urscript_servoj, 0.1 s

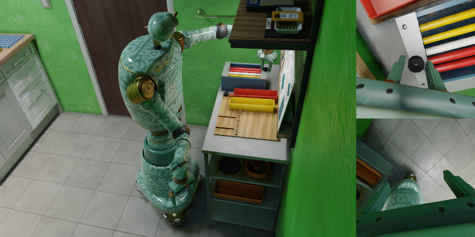R joints 37 -11 66 109 93 140 82, 322 -472 -3, 0 0 -100, -50 -86 0, 110. L joints 89 54 -85 61 119 -104 -75, 563 468 141, 0 0 -100, -90 43 0, 42. Torso joints 323. Base. Camera 712 -1287 1255, -31 69 -65, 94 33 -10
servoj([0.6433, -0.1972, 1.1565, 1.9071, 1.6284, 2.4397, 1.4330]) # right
rq_move(0) # right
servoj([1.5533, 0.9357, -1.4850, 1.0663, 2.0745, -1.8066, -1.3168]) # left
rq_move(158) # left
set_torso([0.323])
set_base([0.000, 0.000, 0.0000])

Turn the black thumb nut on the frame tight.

servoj([0.6417, -0.1967, 1.1552, 1.9048, 1.6316, 2.4372, 1.4372]) # right
servoj([1.5898, 0.9330, -1.5547, 1.0559, 2.0989, -1.7748, -0.7875]) # left
set_base([0.000, 0.000, 0.0002])
